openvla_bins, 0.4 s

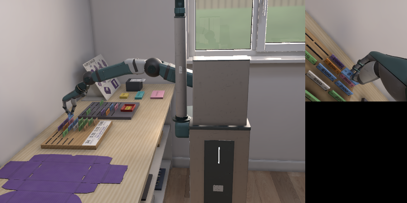R -459 61 1824, -4 92 40, -99 -9 9, 0, tips 14 39 124, 24 54 126, 6 53 126. Base. Camera 698, -4 -95 -31

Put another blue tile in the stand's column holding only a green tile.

128 128 128 128 128 128 0 128 128 128 128 128 128 128 128 128 51 128 128
